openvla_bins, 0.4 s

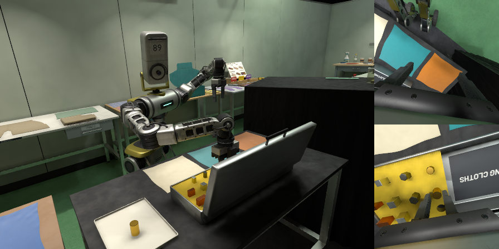R 159 190 903, 6 95 31, 81 -23 54, 29. L 196 -164 1357, 6 95 31, 53 -29 80, 110. Base. Camera 557, -6 -95 -31

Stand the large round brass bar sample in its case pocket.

94 118 101 128 126 127 74 128 128 128 128 128 128 255 128 128 128
